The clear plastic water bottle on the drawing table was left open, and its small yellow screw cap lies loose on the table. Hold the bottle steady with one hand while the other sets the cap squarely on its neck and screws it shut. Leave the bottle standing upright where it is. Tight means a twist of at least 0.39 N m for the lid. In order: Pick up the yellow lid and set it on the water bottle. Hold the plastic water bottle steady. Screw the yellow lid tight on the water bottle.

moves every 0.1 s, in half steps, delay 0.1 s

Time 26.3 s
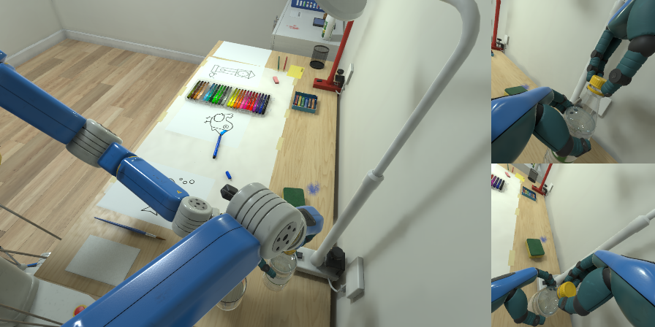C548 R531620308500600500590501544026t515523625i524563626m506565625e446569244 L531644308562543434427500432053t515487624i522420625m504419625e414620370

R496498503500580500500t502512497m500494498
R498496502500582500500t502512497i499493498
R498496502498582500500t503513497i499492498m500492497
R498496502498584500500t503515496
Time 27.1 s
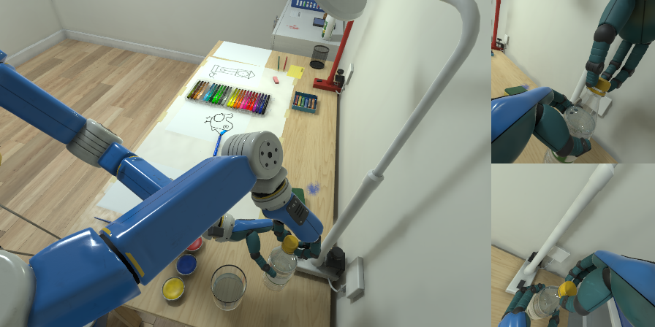C548 R531620308500600500580500439024t514525624i524564625m507565625e450566265 L531644308562543434427500432053t516487624i522420625m504419625e414620370

R495496503500550500500
hold
R494496499500504500500
R496496499
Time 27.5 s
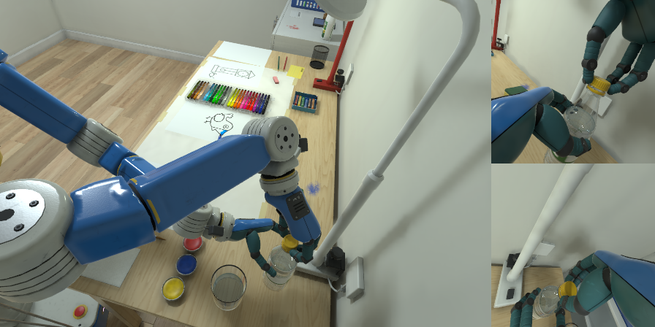C548 R531620308500600500552500415024t514525624i524564625m506565625e449566281 L531644308562543434427500432053t516487624i522420625m504419625e414620370

hold
hold
hold
hold
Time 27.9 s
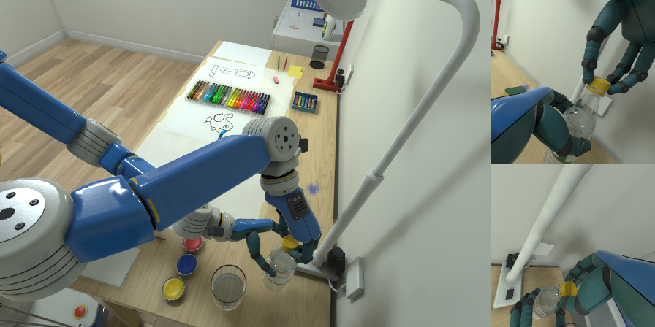C548 R531620308500600500552500414024t514525624i524564625m506565625e449566281 L531644308562543434427500432053t516487624i522420625m504419625e414620370

hold
R494496499
hold
hold
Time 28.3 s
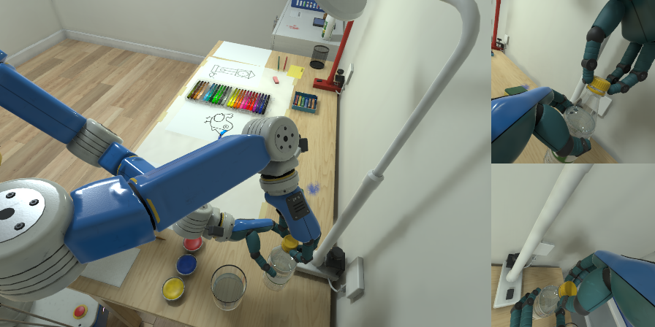C548 R531620308500600500552500415024t514525624i524564625m506565625e449566281 L531644308562543434427500432053t516487624i522420625m504419625e414620370

hold
Rt502508499i499495499m500496499
R494496501500498500500t500501500i500499500m500499500
Rt500498500i500502500m500502500
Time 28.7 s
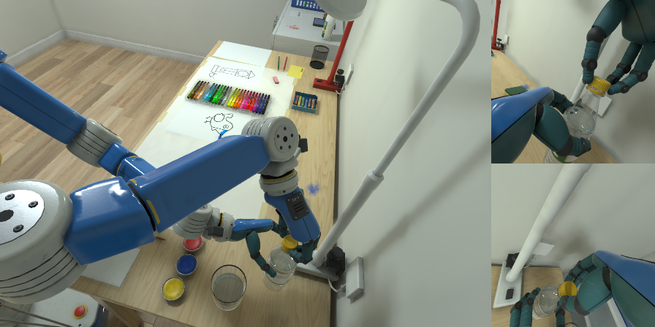C548 R531620308500600500552500415025t515525624i524564626m506565625e449566280 L531644308562543434427500432053t516487624i522420625m504419625e414620370

R496496501500494500500t500496500i500504500m500504500
R498496500500466500500t500494500i500509500m500507500
R498496498500436500500t501496500i499509500m500507500
R495498497502418500500t501499500i499505500
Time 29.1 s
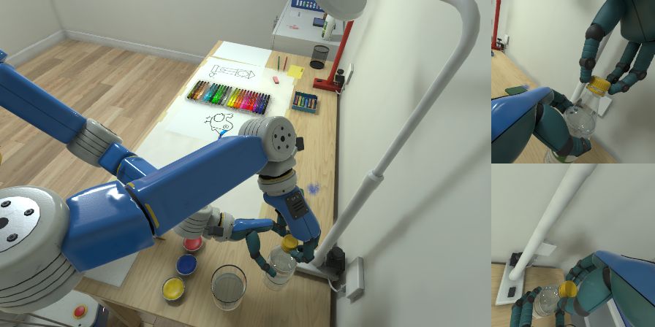C548 R531620308500600500561500421033t514521624i524569626m506569626e449566276 L531644308562542434427500432053t516487624i522420625m504419625e414620370

R495496497502406500500m500502500e493508395
R496496499500396502500i500499500
R498496500500392500500t500501500m500499500
R498496500502398500500
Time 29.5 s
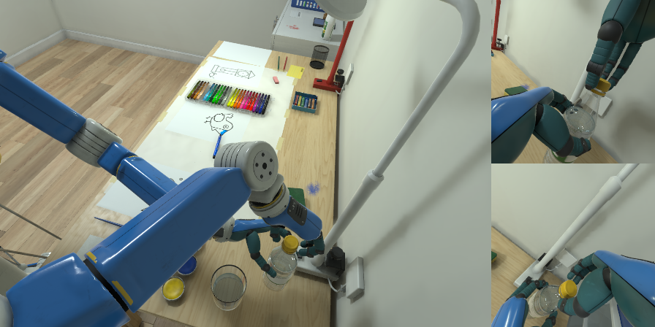C548 R531620308499600499599501485038t515520624i524573626m506574626e447566249 L531644308562543434427500432053t516487624i522420625m504419625e414620370

R498496500502406500500e490502461
R498494500502416500500
R500492502502446500500
R500494502502480500500
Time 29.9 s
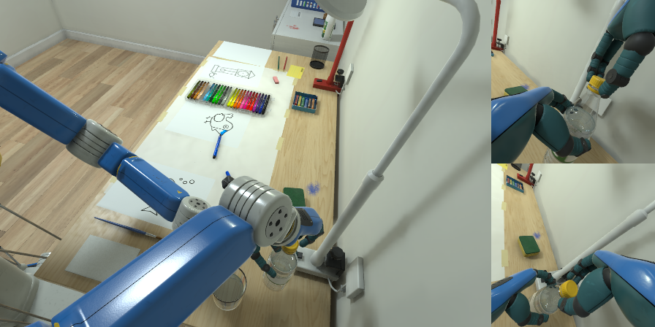C548 R531620308500600499587501549037t515521624i524573626m506573626e446567243 L531644308562543434427500432053t516487624i522420625m504419625e414621370

R498498502502496500500
hold
R496496501
Rt500504500i500494500m500495500
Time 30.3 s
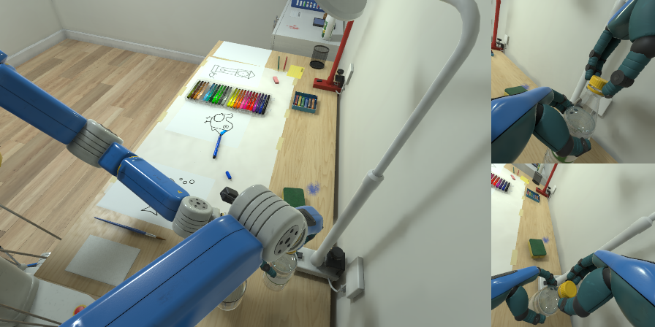C548 R531620308500600500585500552037t515521624i524573626m506573626e445568243 L531644308562543434427500432053t516487624i522420625m504419625e414621370

hold
R496496501498500498500t500504500i500493500m500495500
Rt500504500i500493500m500494500
Rt500504500i500493500
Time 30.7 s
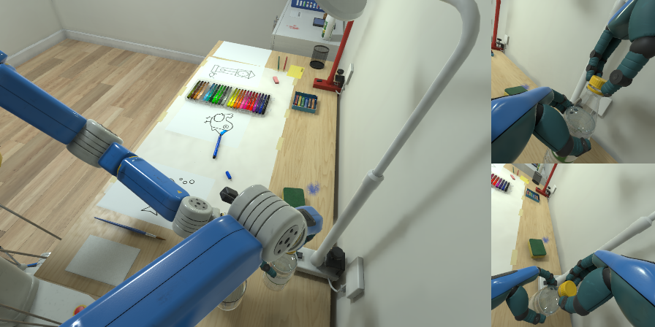C548 R531620308500600500585500552029t515524624i524567626m506568626e445568243 L531644308562543434427500432053t516487624i522420625m504419625e414621370

R498496500500502500500t499500500i500497499m500499499
Rt500506498i499496498m500498498
R496498501500506500500t501513497i499494498m500496498
R496496503500512500500t502517496i499492498m500493498
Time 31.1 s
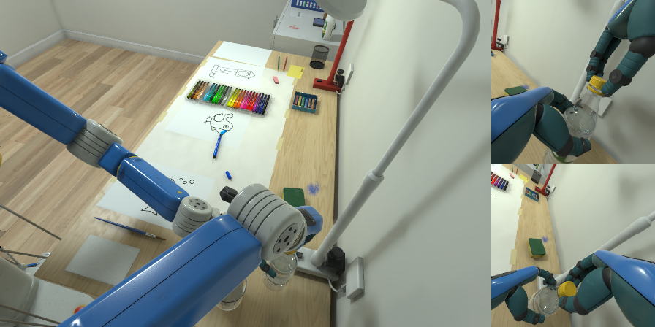C548 R531620308500600500586500551027t515524625i524565626m506566625e445567243 L531644308562543434427500432053t515487624i522420625m504419625e414621370

R496496501500538500500m500493498
R496496501500564500500t502516496i498491497m500492497
R496496503500580498500
R496498503500582498500
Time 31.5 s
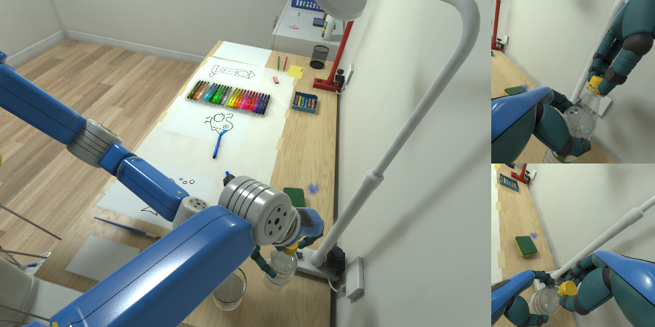C548 R531620307500600500598500520024t515526624i524564626m506566625e446564246 L531644308562543434427500432053t515487624i522420625m504419625e414621370

R498496502500582500500
R498496502500582500500
R498496500498584500500t501511498i499494499m500495499
R496496501498584500500t502512497i499493498m500494498
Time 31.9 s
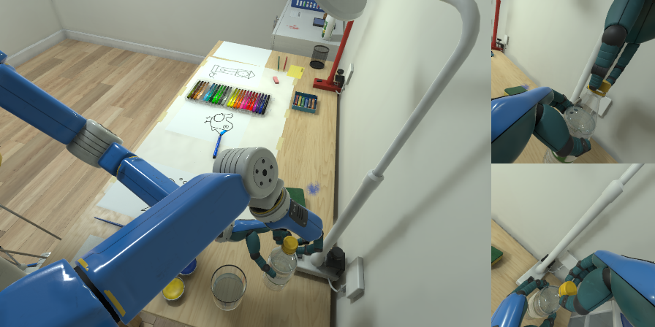C548 R531620308500600500595500468024t515526624i524564625m506566625e449563255 L531644308562543434427500432053t515487624i522420625m504419625e414621370

R496496503500580498500t502511497i499494498
R496496503500574498500
R494496501498552500500
R494496501498522500500t502513497i499493498
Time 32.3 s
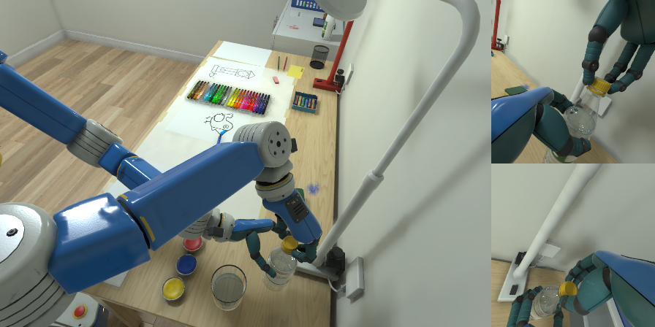C548 R531620308500600500560500420024t515525624i524564625m507565625e449564275 L531644308562543434427500432053t515487624i522420625m504419625e414621370

Rt502514497
R496496499500500498500
hold
hold
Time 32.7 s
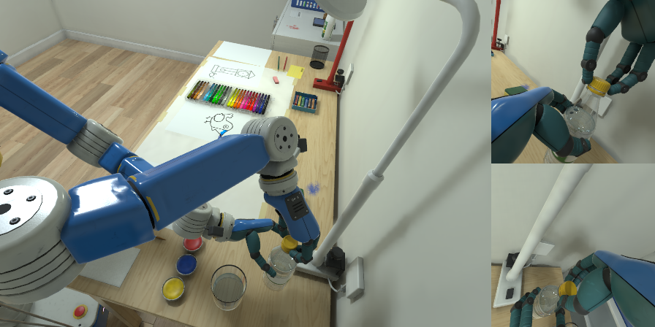C548 R531620308500600500552500415024t516526624i525564625m507566625e449565281 L531644308562543434427500432053t515487624i522420625m504419625e414621370

Rt501512497
Rt500506499i499497499m500497499
R496496499500498500500t500499500i500501500m500501500
R496496501500492500500t500497500i500503500m500503500
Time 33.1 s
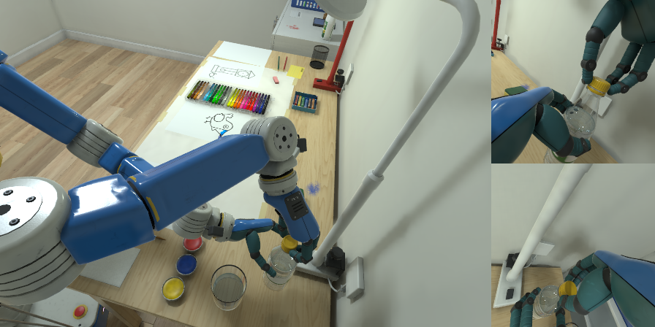C548 R531620308500600500552500415024t516525624i525564625m507566625e449565280 L531644308562543434427500432053t515487624i522420625m504419625e414621370

R496496501500464500500t500496500i500504500m500505500
R496496501500434500500t500495500i500508500m500506500
R497496496500414500500t500498500i499506500m500505500
R498496498500402502500
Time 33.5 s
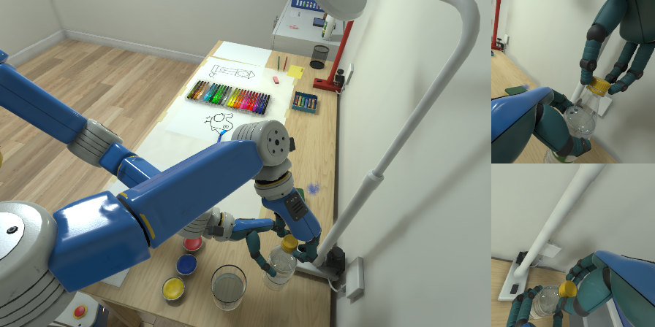C548 R531620308500600499577499437036t515521624i525571625m507572625e450563264 L531644308562543434427500432053t515487624i522420625m504419625e414621370

R496498501500396502500m500501500
R496496503502394502500
R496496501502398500500 Lt504465491i498522496m501513497
R498494500502406500500e490508459
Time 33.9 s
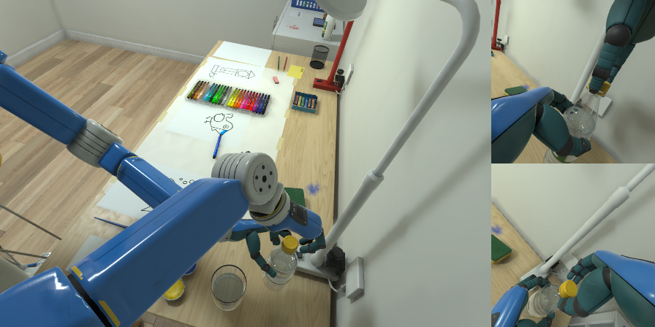C548 R531620308499600499600501507037t515521624i524573625m507573625e447563246 L531644308562543434427500432053t515487624i522420625m504419625e414621370

R498494502502418500500
R499494504502450500500
R498496502502482500500
hold
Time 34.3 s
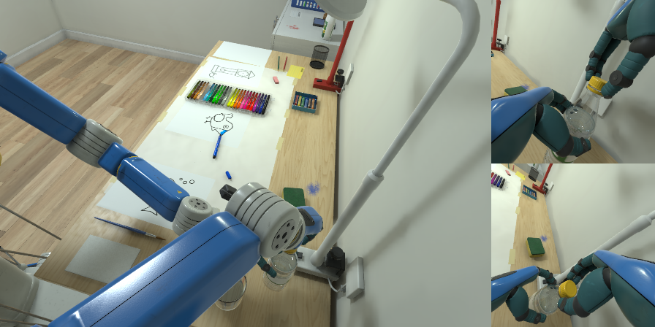C548 R531620308500600499586500552037t515521624i524573625m507573625e446565243 L531644308562543434427500432053t516487624i521419625m504418625e414621370

hold
Rt500505500i500495500m500495500
hold
R496498501i500495500m500495500
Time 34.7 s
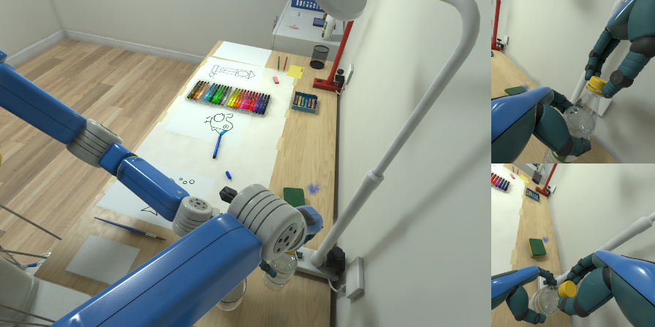C548 R531620308500600500586500552036t516521624i524572625m507573625e446565243 L531644308562543434427500432053t516487624i521419625m504418625e414621370

Rt500504500i500495500m500495500
Ri500495500m500495500
R498496500500502500500t499499500i500495500m500499500
R498496500500506500500t500511497i499495498m500495497
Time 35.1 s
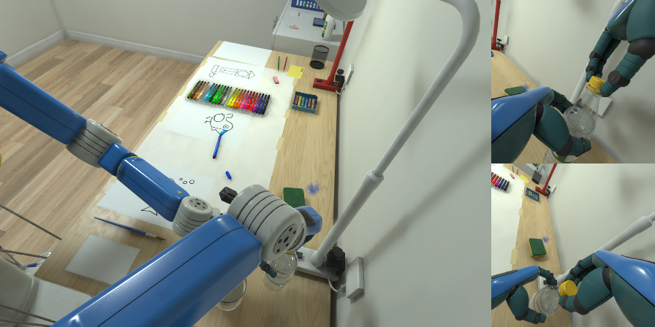C548 R531620308500600500586500552026t516525624i524566626m507567626e446565243 L531644308562543434427500432053t516487624i521419625m504418625e414621370

R496496503500514500500t502524492i498490496m499490495
R496496501500536500500t504534487i498486495m499485494
R496496501500558500500i498485495
R496494501500568498500m499485494
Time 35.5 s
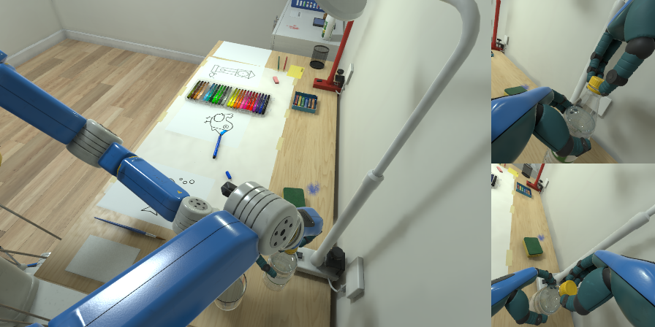C548 R531620308499600500594501534023t515528624i524565625m506566625e446562244 L531644308562543434427500432053t516487624i521419625m504418625e414621370

R496494501500570498500
R496496501500572500500i497484494
R496496501500572500500
R496496501498572500500
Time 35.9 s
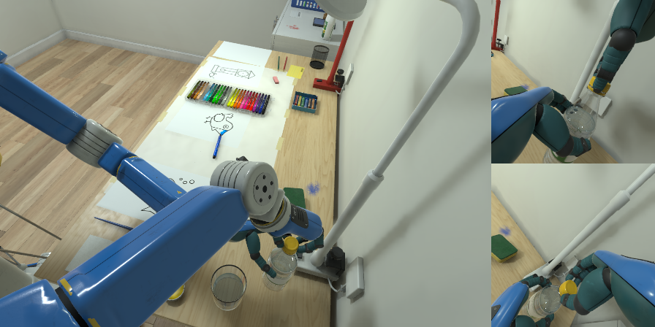C548 R531620307500600500600500490022t514528624i524565625m505566625e447561250 L531644308562543434427500432053t516487624i521420625m504418625e414621370

R496496501498568500500
R496496501500554500500t510530488i497486495m500483493
R496496501500538500500t513530489
R496496499498526500500t515530489
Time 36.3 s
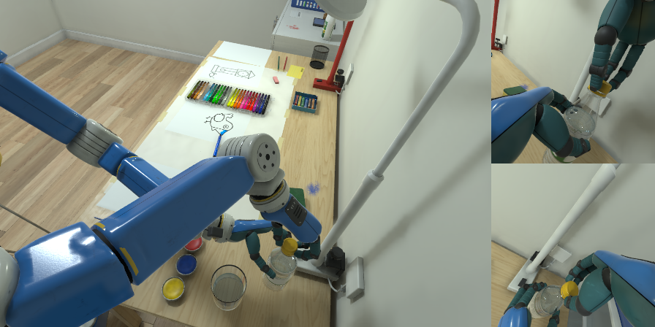C548 R531620308500600500584500446022t507529623i524563624m506568625e449561262 L531644308561542433426500432053t514487624i521420625m505419625e414620370

R496496499498520500500t516531488i498487496m499481492
R496496501500514500500
R496496501500512500500
Rt517531488
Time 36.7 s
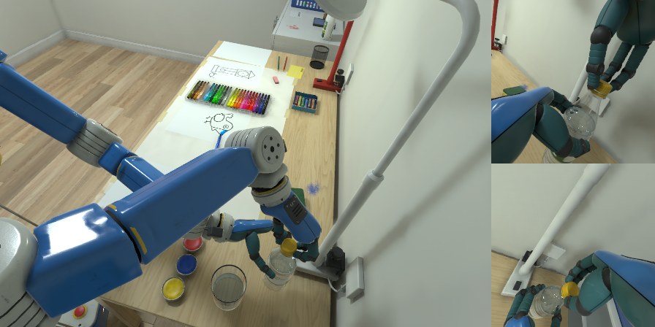C548 R531620307500600500576500435021t507528623i524562624m508568625e450561267 L531644307561542433426500433053t514488624i521420625m505419625e414621370

Rt518531487
hold
Rt518532487m497480492
Rt513524492i497491497m498485494 Lt507464491
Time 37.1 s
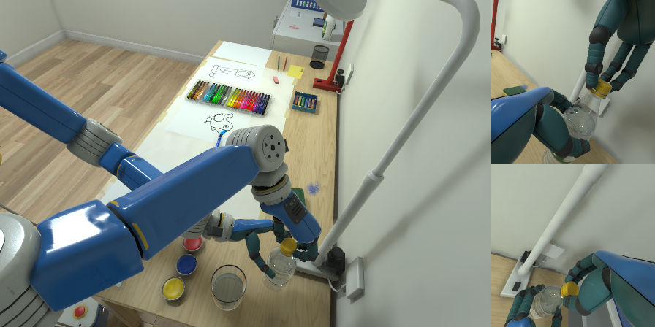C548 R531620308500600500574500433021t510528623i525561624m508568625e450561268 L531644308561542433426500433053t514488624i521420625m505419625e414621370

Rt504508498i499497499m499495498
Rt498499500i500501500m501501500
R498496500500500500500t498497500i501503500m501503500
R498496500500492500500t500495500i500505500m501504500
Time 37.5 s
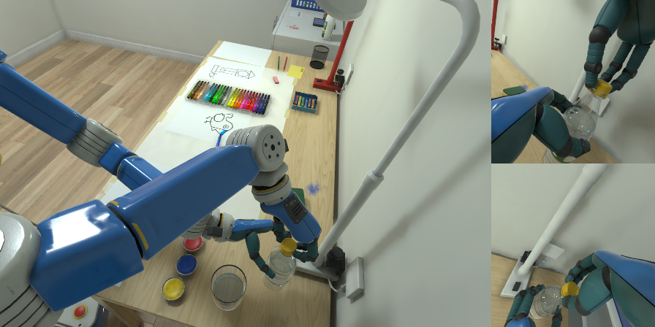C548 R531620308500600500574500433024t510527623i525562625m507569626e450561268 L531644308561542433426501433053t514488624i521421625m505419625e414621370

R498498500500456500500t503493500i500510500m500506499
R496498501500418500500t505493501i499510501m499503500
R496496499500398500500t505497501i499506501m498500500
R496494501502400500500t503500500i499501500
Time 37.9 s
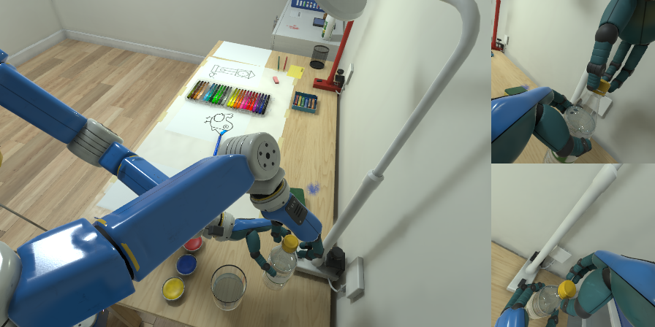C548 R531620308500600499594500466039t513519624i525573625m508575625e448560254 L531644309562543434427500432053t516487624i521420625m504419625e414621370

R496496501502434500500t501502500
hold
hold
R497496505
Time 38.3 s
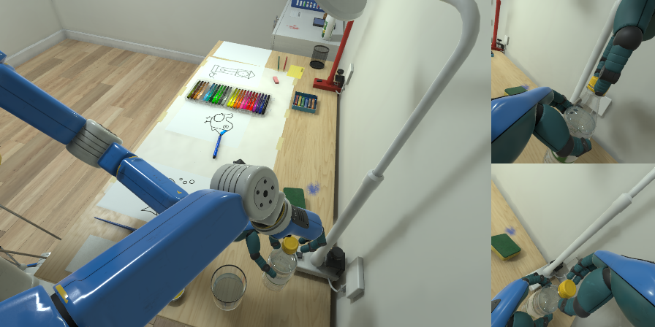C548 R531620307500600500600500504037t515520624i524573625m506573625e447560247 L531644308562543434427501432053t516487624i521420625m504419625e414621370

hold
hold
Rt500504500i500496500m500495500
R498496502
